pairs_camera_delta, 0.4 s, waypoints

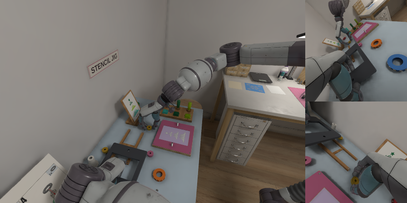R -20 139 858, 0 82 57, -99 -6 9, 25, tips 21 32 154, 34 79 155, 9 75 155. L -147 315 585, -14 78 61, -31 55 -77, 25, tips 24 -27 134, 25 -89 135, 9 -55 80. Base. Camera 625, 1 -82 -57

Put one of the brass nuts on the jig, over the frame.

R: position x=+0 y=-18 z=-13 grip=-20 thumb thumb_x=+2 thumb_y=+23 thumb_z=-6 index index_x=-1 index_y=-11 index_z=-3 middle middle_x=+0 middle_y=-9 middle_z=-5 | L: position x=+1 y=-48 z=-33 rotation rx=+0.2 ry=+0.1 rz=-0.1 grip=-15 thumb thumb_x=+2 thumb_y=-22 thumb_z=-8 index index_x=+3 index_y=+21 index_z=-8 middle middle_x=+0 middle_y=-1 middle_z=-2 | base forward=+0 left=+0 turn_left=+0.0
